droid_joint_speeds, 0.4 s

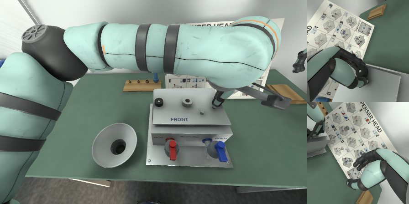R joints 87 98 -34 109 130 -92 43, 530 -309 221, 0 0 -100, 91 42 0, 31, tips 13 17 104, 20 61 105, 6 61 105. L joints 126 30 -75 98 100 -91 99, 503 -132 133, -1 0 -100, -88 47 1, 25, tips 11 -18 104, 23 -54 108, 4 -56 105. Torso joints 98. Base. Camera 260 12 387, 65 14 -75, 15 -99 -6

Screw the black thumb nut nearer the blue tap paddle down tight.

[0.02, -0.02, -0.01, 0.01, -0.01, -0.03, 0.03, 0.61, 0.000, 0.000, 0.000, 0.000, 0.000, 0.000, 0.000, 0.000, 0.000, 0.59, -0.36, -0.56, -0.39, 0.74, -0.56, 1.63, 0.92, 0.002, -0.024, 0.000, -0.006, 0.031, -0.004, 0.002, 0.015, 0.001, 0.000, 0.000, 0.000, 0.000]
